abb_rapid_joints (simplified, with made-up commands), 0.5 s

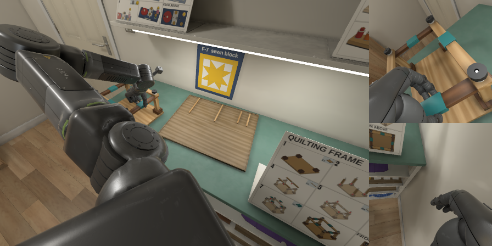R joints 119 101 -112 137 -105 83 -133, 276 -378 204, -25 5 -97, 95 -16 -26, 96, tips 15 -12 123, 21 106 124, 4 106 125, -13 107 122, -28 104 102. L joints 57 120 -88 108 59 -69 121, 116 705 141, 7 3 -100, 44 -90 1, 27, tips 16 -25 124, 24 -66 126, 7 -67 124, -10 -43 56, -22 -42 51. Torso joints 365. Base. Head 62 46. Camera 27 70 618, 33 62 -72, 88 -47 0
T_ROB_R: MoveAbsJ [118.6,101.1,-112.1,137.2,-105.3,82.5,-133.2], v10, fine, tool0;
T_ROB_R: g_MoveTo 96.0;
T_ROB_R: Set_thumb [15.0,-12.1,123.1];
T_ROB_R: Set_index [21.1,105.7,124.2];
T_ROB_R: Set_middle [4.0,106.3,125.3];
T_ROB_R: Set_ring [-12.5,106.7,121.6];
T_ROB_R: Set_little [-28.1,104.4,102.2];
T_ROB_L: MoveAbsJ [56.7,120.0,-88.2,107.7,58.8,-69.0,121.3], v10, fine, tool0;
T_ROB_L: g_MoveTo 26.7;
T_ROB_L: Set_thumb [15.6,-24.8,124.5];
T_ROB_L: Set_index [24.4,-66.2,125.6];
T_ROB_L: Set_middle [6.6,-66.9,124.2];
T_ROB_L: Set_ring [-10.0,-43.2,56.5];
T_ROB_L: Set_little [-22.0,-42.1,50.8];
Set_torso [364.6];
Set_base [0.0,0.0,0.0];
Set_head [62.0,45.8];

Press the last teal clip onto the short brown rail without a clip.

T_ROB_R: MoveAbsJ [118.7,100.7,-112.1,137.3,-105.3,82.7,-132.7], v10, fine, tool0;
T_ROB_L: MoveAbsJ [56.5,118.6,-90.4,106.7,57.9,-67.3,122.5], v20, fine, tool0;
T_ROB_L: g_MoveTo 12.1;
T_ROB_L: Set_thumb [18.2,-56.2,113.4];
T_ROB_L: Set_index [21.7,-48.5,119.5];
T_ROB_L: Set_middle [5.7,-55.4,120.0];
T_ROB_L: Set_ring [-10.1,-43.2,56.6];
T_ROB_L: Set_little [-21.4,-41.6,51.2];
